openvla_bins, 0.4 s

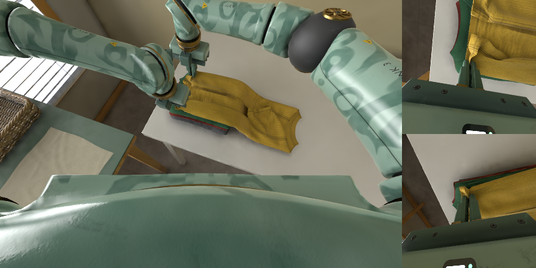R -32 -225 549, 2 31 95, 94 31 -12, 5. L -80 -103 501, 9 12 99, 94 31 -12, 2. Base. Head 0 69. Camera 1291, 0 -36 -93

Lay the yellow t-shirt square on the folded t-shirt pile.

106 121 132 128 130 127 69 106 120 131 126 130 128 70 128 128 128 128 128
